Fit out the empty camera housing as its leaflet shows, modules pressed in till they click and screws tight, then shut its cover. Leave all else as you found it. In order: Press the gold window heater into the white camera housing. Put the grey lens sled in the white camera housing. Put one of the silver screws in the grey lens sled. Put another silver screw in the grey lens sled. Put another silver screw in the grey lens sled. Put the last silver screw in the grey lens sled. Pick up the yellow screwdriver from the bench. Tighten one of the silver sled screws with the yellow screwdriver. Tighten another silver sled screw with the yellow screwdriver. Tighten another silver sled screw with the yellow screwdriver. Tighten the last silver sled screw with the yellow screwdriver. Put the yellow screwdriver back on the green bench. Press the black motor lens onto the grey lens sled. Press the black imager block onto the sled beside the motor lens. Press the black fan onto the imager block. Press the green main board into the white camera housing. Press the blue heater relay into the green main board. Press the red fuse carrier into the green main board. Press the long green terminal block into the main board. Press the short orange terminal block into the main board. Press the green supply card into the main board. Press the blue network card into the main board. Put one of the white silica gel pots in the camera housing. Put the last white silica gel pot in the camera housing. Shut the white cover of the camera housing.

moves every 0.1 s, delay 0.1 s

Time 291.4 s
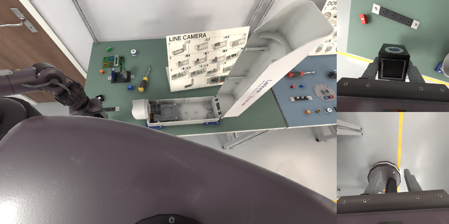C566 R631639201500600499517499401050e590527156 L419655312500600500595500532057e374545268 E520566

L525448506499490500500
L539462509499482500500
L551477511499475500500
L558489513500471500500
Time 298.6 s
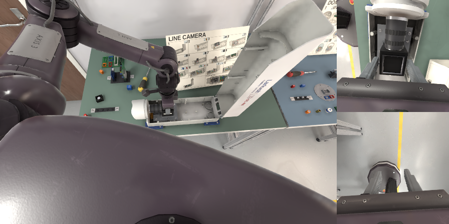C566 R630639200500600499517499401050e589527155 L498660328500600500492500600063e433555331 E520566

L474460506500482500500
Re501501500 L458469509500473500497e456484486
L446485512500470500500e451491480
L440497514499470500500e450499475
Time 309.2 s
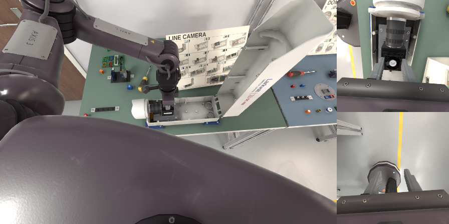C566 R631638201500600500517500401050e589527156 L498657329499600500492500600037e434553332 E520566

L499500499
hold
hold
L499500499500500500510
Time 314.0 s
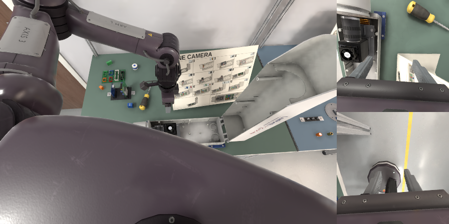C566 R630640201500600500517500401050e590528157 L498650328499600500492500600090e432550332 E520566

hold
hold
hold
L489500507
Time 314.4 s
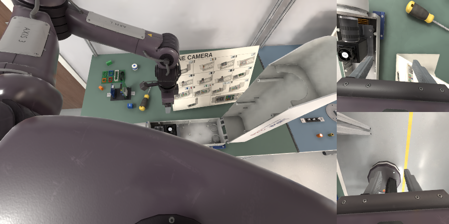C566 R630640200500600499517499401050e589527155 L498650328499600500492500600090e432550330 E520566

L478500518
L467500527
L458500533
L454499536e469492488
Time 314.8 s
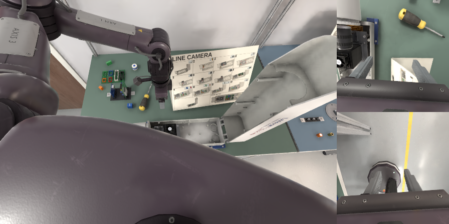C566 R630640200500600499517499401050e589528156 L489650335499600500492500600090e423549329 E520566

L452499538
L452499538
L452500538
L452500539
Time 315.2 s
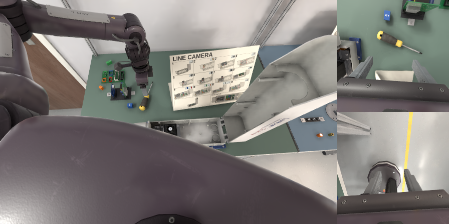C566 R631640200500600499517500401050e590527156 L469650352500600500492500600090e411547323 E520566

L452499539e492496495
L452499538e495496499
L452499539e501499501
L452500538e506502504
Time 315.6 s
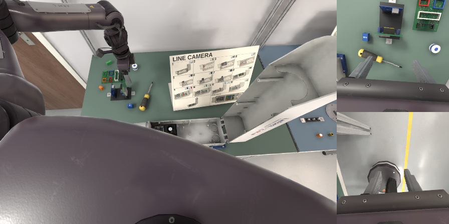C566 R631640200500600499517499401050e590528155 L448650370500600499492500600090e406546320 E520566

L453501538e512504508
L457512535501499500500
L462526530
L473539521
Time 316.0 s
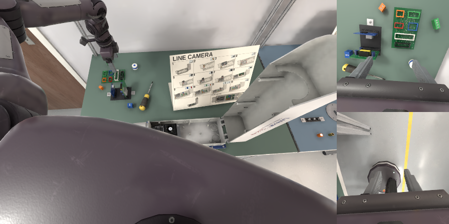C566 R631639200500600499517499401050e590527155 L428652387500600500492500600090e412548323 E520566

L484544513
L493537505
L498526501501500500500
L499513499
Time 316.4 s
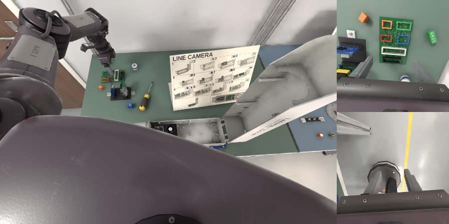C566 R631639200500600499517499401050e590527155 L419669394500600499492501600090e425563326 E520566

hold
L500500498
hold
hold
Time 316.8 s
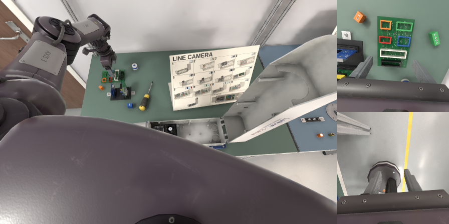C566 R631639200500600499517499401050e590527155 L419673394500600500492500600090e428567327 E520566

hold
L501499498
hold
L500499498
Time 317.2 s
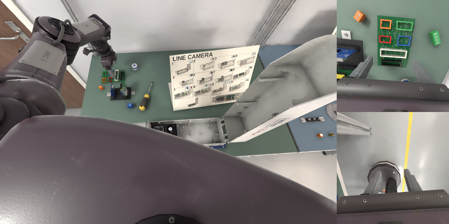C566 R631639200500600499517499401050e590527155 L419673394500600500492500600090e428567327 E520566

hold
hold
L498509499
L498520500
L498524500500499500500
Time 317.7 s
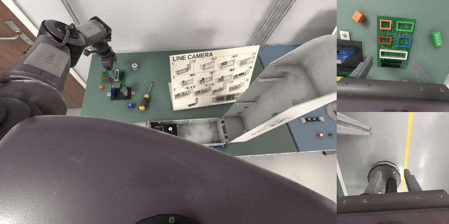C566 R631639200500600499517499401050e590527155 L419676394500600500492500600090e430569327 E520566

L499522501
L500518499
L500513496501500500477e503516490
L499506497e502511493
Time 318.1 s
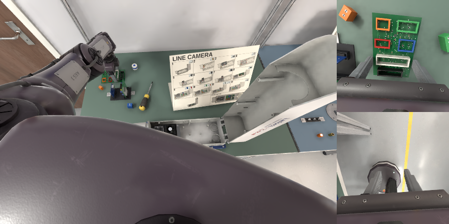C566 R630640200500600499517499401050e589527155 L418685394500600500491500600090e437582322 E520566

Le501504498
hold
hold
hold
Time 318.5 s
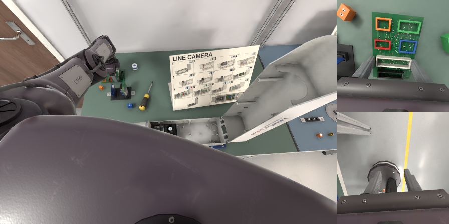C566 R631640200500600499517499401050e590528155 L419687394500600500491499600076e438585321 E520566

hold
hold
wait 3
L499490500e498490506
L498479500e492473513
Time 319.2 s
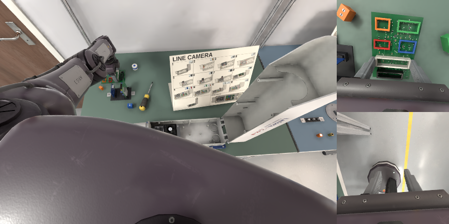C566 R631640200500600499517499401050e590527155 L419687394500600500491500600076e438585321 E520566

L500468497e479456517
L503460495e466449513
L506451494499501500500e462449505
L506443492e463452497
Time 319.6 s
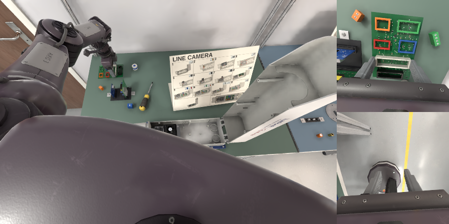C566 R631640200500600499517499401050e590527155 L419672394500600501491499600076e428568326 E520566

L508439490e468455494
L510439489
L518446484
R500500500 L529456476
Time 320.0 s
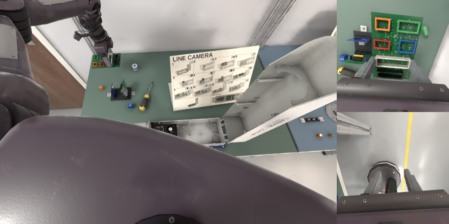C566 R631640200500600499517499401050e590528155 L424646391500600501491499600076e413548323 E520566

L538471469
L545485465e491490493
L547495462e498494498
L548499461e502497501
